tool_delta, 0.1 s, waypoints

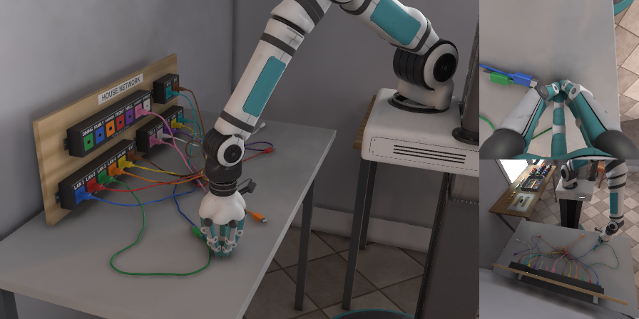R -22 688 1030, 0 100 3, -8 3 -100, 2, tips 0 -9 149, 12 -4 151, 6 7 151, -5 6 151, -12 -4 150. Base. Camera 707, 1 41 91, 100 -3 0

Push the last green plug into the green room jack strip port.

R501500503500500500498t500505498i492503498m496495498r503497497l509503499
